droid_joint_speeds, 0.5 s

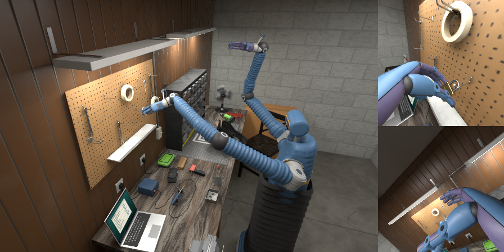R joints 119 32 -26 88 70 -87 107, 491 -197 1114, 35 94 -5, 93 -34 11, 116, tips 15 -27 139, 23 111 142, 6 111 142, -11 112 137. L joints 116 12 -97 46 49 -78 124, 1075 165 671, 79 -9 -61, -22 -97 -14, 39, tips 14 -11 144, 24 -65 143, 5 -65 143, -9 -36 57. Torso joints 467. Camera 300 1476 1331, 28 -84 -46, -95 -32 1

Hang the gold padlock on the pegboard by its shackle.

[0.00, 0.00, 0.00, 0.01, 0.00, 0.00, 0.00, 0.00, 0.000, 0.000, 0.000, 0.000, 0.000, 0.000, 0.000, 0.000, 0.000, 0.000, 0.000, 0.000, -0.02, 0.03, -0.06, 0.08, -0.04, 0.06, 0.15, 0.80, 0.000, 0.000, 0.000, 0.000, 0.000, 0.000, 0.000, 0.000, 0.000, 0.000, 0.000, 0.000, 0.002]
